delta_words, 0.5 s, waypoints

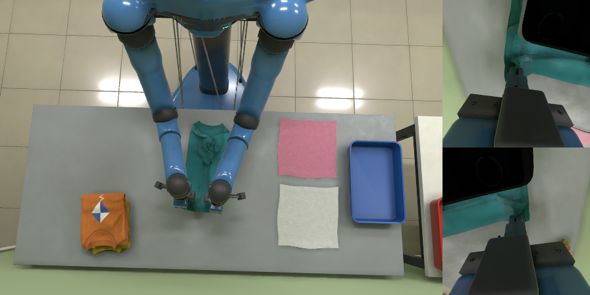R -131 1357 20, 3 98 -22, -13 -21 -97, 3. L -17 1355 4, -8 98 -19, 11 20 97, 4. Base. Camera 1452, 1 99 17, 100 -1 0

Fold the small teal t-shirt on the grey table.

R right 2 up 14 away 20 tipnear 4 close 2 L right 3 up 14 away 20 tipnear 4 tipleft 1 close 2 B500500500
